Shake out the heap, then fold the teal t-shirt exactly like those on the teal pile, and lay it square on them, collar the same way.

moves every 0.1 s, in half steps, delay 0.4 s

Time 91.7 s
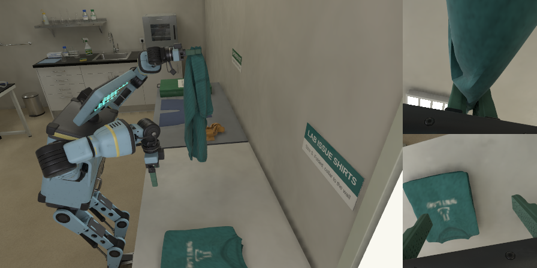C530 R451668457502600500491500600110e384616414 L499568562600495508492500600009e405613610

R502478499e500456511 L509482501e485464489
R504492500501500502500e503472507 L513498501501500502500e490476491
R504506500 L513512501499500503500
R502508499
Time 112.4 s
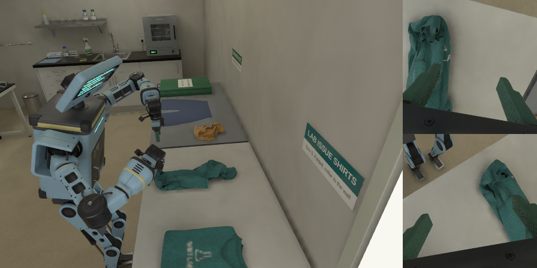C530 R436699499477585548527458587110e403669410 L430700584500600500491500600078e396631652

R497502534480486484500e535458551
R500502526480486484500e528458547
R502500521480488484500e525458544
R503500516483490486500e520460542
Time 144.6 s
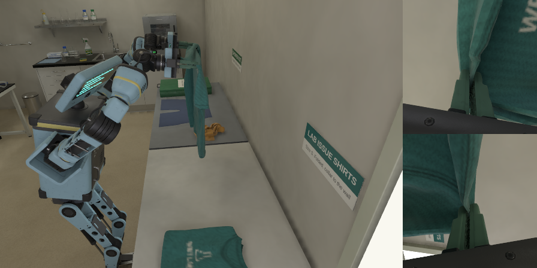C530 R497571506599514509511404526003e412605445 L488571605599514508485597517004e382601644

hold
hold
hold
hold
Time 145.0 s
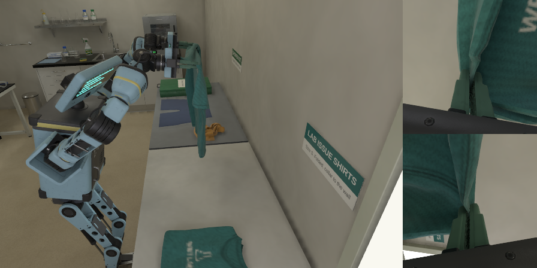C530 R497571506599514509511404526003e412605445 L488571605599514508485597517004e382601644

hold
hold
hold
hold
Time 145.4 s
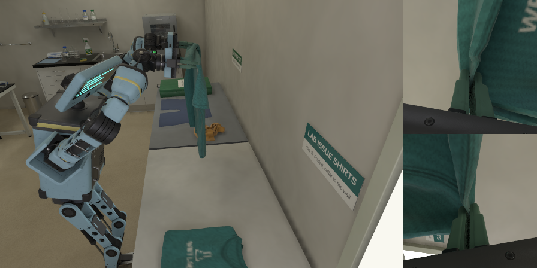C530 R497571506599514509511404526003e412605445 L488571605599514508485597517004e382601644

hold
hold
hold
hold
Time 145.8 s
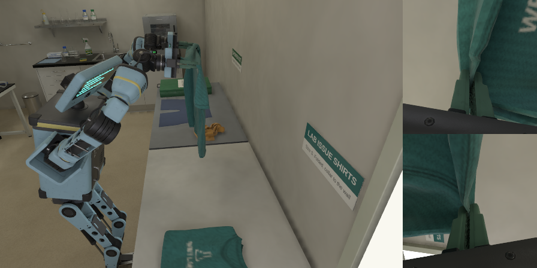C530 R497571506599514509511404526003e412605445 L488571605599514508485597517004e382601644

hold
hold
hold
hold
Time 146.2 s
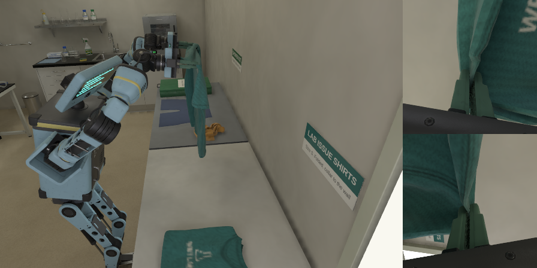C530 R497571506599514509511404526003e412605445 L488571605599514508485597517004e382601644

hold
hold
hold
hold
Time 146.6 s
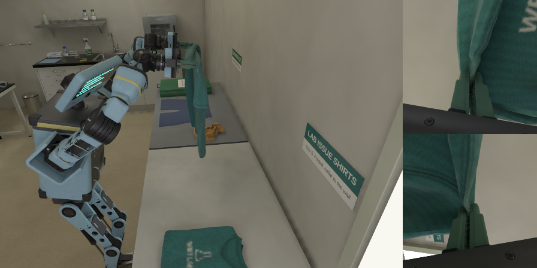C530 R497571506599514509511404526003e412605445 L488571605599514508485597517004e382601644

hold
hold
hold
hold
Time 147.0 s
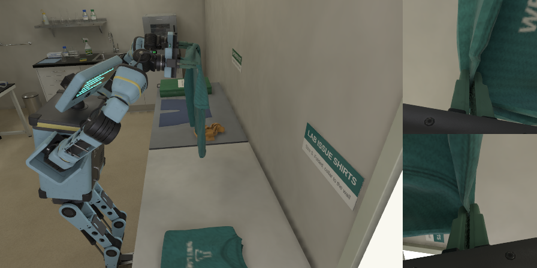C530 R497571506599514509511404526003e412605445 L488571605599514508485597517004e382601644

hold
hold
hold
hold
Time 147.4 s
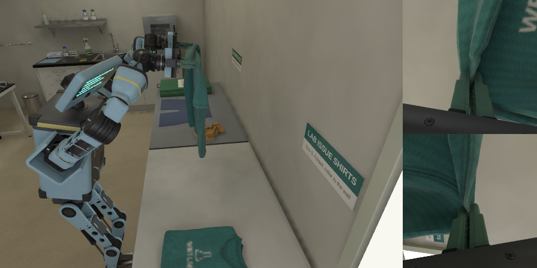C530 R497571506599514509511404526003e412605445 L488571605599514508485597517004e382601644

hold
hold
hold
hold
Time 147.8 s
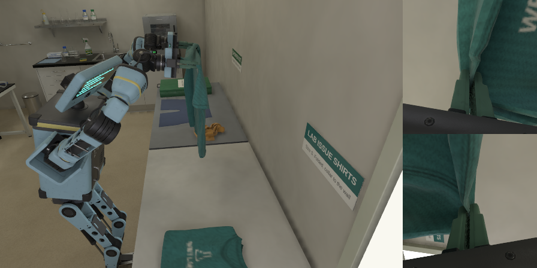C530 R497571506599514509511404526003e412605445 L488571605599514508485597517004e382601644

hold
hold
hold
hold
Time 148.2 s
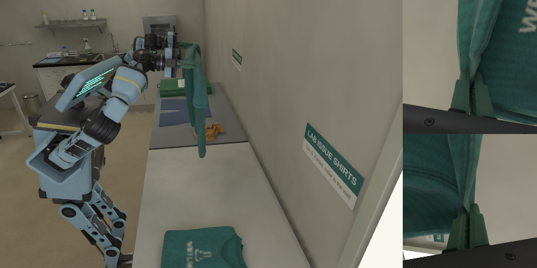C530 R497571506599514509511404526003e412605445 L488571605599514508485597517004e382601644

R503504497499496503500 L501502508501504502500
R504504498497488503500 L503504507502512504500
R506506498496480506500 L505506507502522506500
R506508499495472509500e500510478 L505508507503528507500
R504510500495470509500 L503508507504530509500
R503508501495468509500 L502506506504532509500
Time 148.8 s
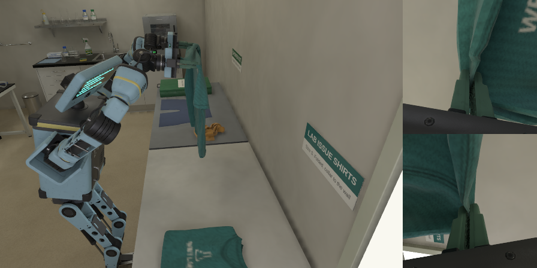C530 R497571506598514511511404526003e412606445 L488571605599514506485597517004e382601644

R504512500493468509500 L504512505504532509500
R504508500494468507500 L502508506503532507500
R503508501494468507500 L501506506503532507500
R501508502495468509500 L500506504503532507500
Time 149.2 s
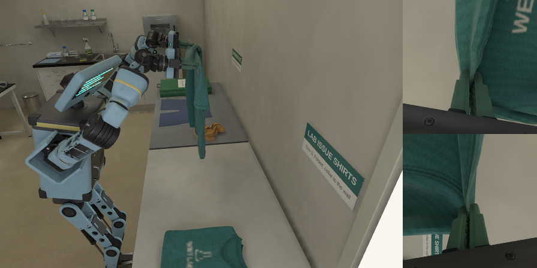C530 R497572507594519530510405531003e412608441 L489572605597519487484596522004e382604648

R498506501495468509500 L502508504503532507500
R500508500495468509500 L502508504506532508500
R500508500494468507500 L500508504506532508500
R500508500494468507500 L500508504503532507500
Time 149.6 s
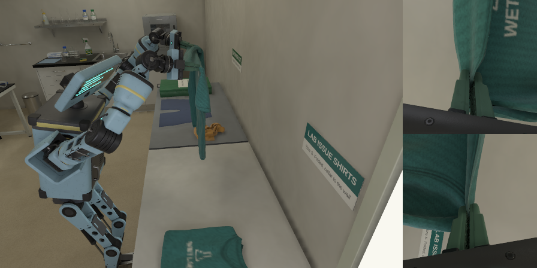C530 R498574507582526550507407536003e414612440 L489574605589526464484595528004e385609648

R497508499496470506500 L498508505503528507500
R497506499496474506500 L498506505502524506500
R498504496496480506500 L500504504502520504500
R499504498497486503500 L498508505502514504500
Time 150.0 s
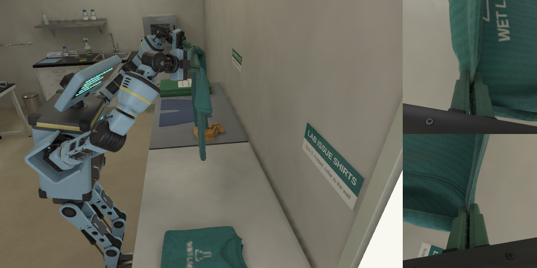C530 R498575508566532567503409541003e416613444 L489575605576533444486593535004e391610643

R501516497498492501500 L497516503
R501526497 L498524505502502499500
R502532499 L499532509
R500532500 L499530507
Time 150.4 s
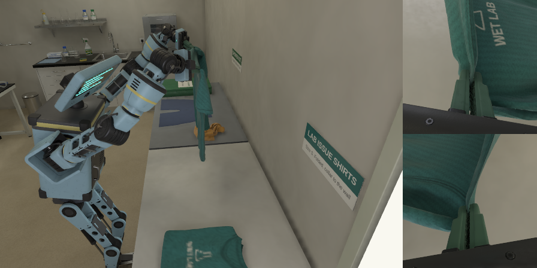C530 R497576508551537578499410543003e418611451 L489576605563536431489592538004e397606630

R500532496e501524467 L499530507
R499536494 L498534505
R500558496 L498558505
R501566497 L499562507500500500500e481544554
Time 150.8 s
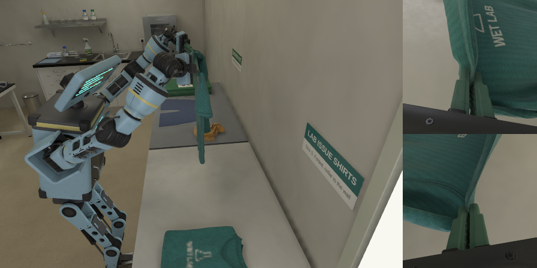C530 R497581508548538579498410544003e419614449 L489581605560537429489591539004e397610635

R502516499 L501516508
R501450497 L498452505
R496436495 L494436502
R496464495 L498464505
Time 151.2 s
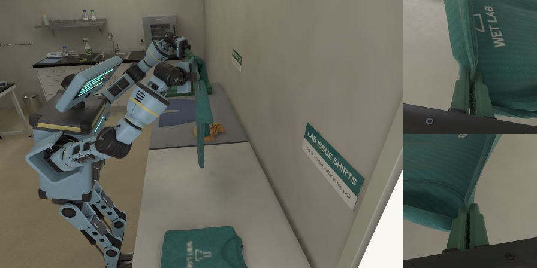C530 R497590508548537579498410544003e420621442 L489590604560537429489591539004e396618644

R503476497 L502478506
R506476499 L503476507
R502474499 L501474506
R498474496 L498472505
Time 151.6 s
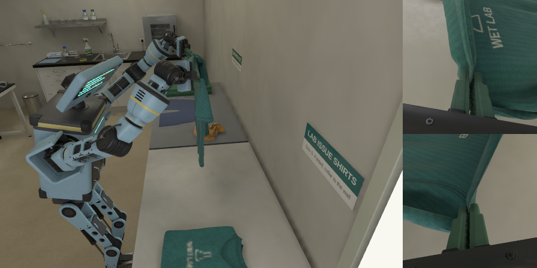C530 R497585508548537580498410544003e420618445 L489585605559537429489591539004e397614640

R498476496 L498474505e508454421
R500492496 L500494504e502482469
R503514497 L502514504e498524546
R506528499 L502528510
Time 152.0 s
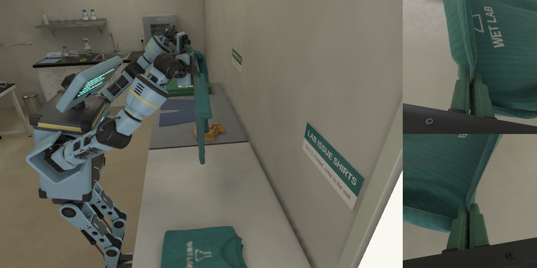C530 R498580508547538580498410543003e419614450 L489580605560537429489591539004e398609633

R503524501 L498524510
R498528496 L496526506
R499528494 L497524503
R499528494 L499524503
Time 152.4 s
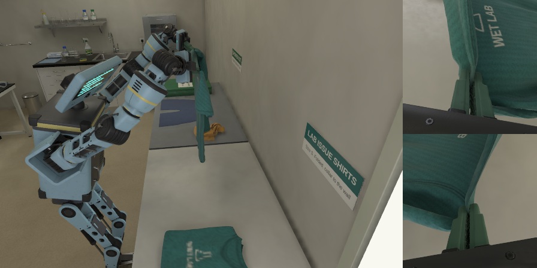C530 R497579507548538580498410543003e418612451 L489579604560538429489591540004e399606628

R501546497e503532466 L501544506
R504570498e501550452 L499570509
R504540498 L499542509
R501472497 L501472506
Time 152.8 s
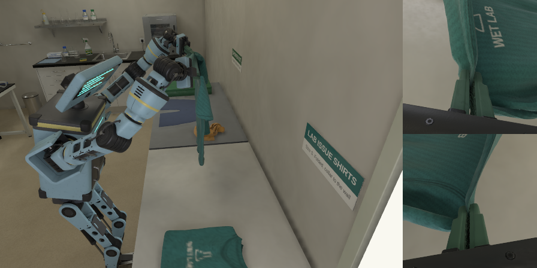C530 R497584508548537579498410544003e420617446 L489584605560538429489591539004e397613638

R494434496 L494432502
R496454495 L494452502
R503474497 L501474506
R504476500 L503478507
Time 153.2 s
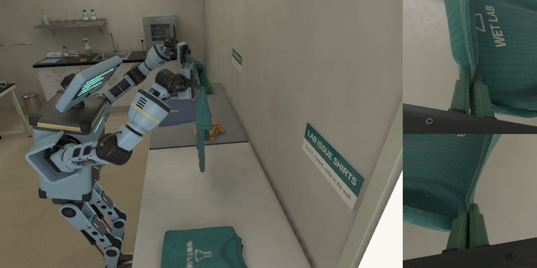C530 R498594508548538579499410544003e421625440 L489595605560538429489591539004e396622647

R504474498 L502476506
R498472496 L501472506
R498472494 L498470505
R500480496 L496482502e503458429
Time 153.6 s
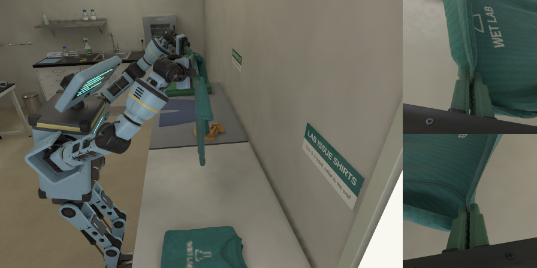C530 R497583508548537580498410543003e419617447 L489583605560538429489591539004e398613637

Le500480463
L501502506
hold
hold
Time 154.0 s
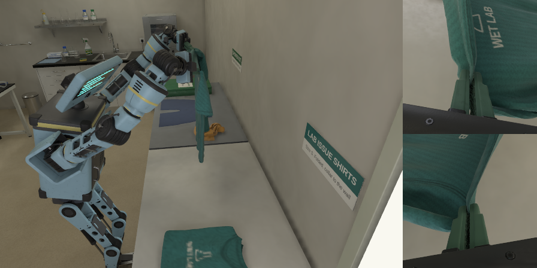C530 R497578508547537580498410543003e418611452 L489577605560537429489592539004e399605626

hold
hold
hold
hold
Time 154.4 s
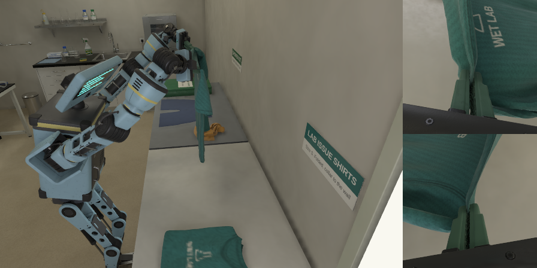C530 R497577508548538580498410543003e418610453 L489577605560538429489591539004e399603621

hold
L498500505
hold
hold
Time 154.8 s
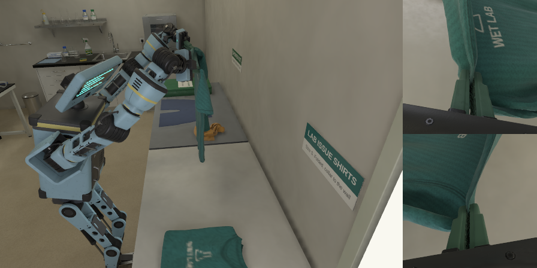C530 R497577508548537580498410543003e418610453 L489577605560538429489591539004e399602621

hold
hold
hold
hold
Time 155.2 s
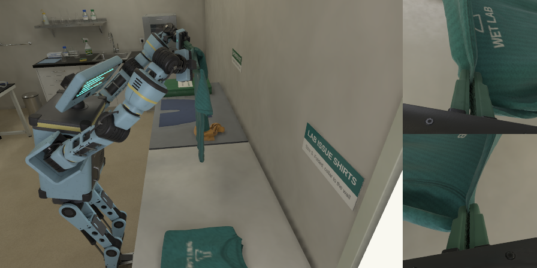C530 R497577508548537580498410543003e418610453 L489577605560538429489591539004e399602621

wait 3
B502500500
B512502500
B526505500
B539508500
B549511500
B555512500
B557512499
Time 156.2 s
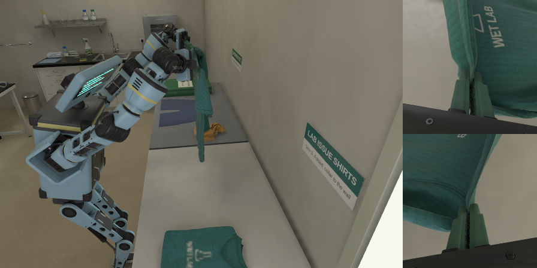C530 R498576508548537580498410543003e420610454 L489576605560537429489591539004e401602621

B555512499
B549511500
B541509500
B529506500
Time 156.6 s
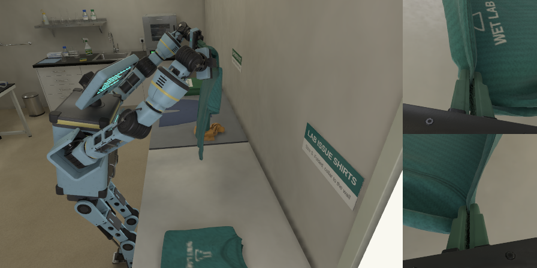C530 R519577515548538579498410544003e439610460 L511577611560538429489591539004e421603627

B515503500
hold
hold
hold
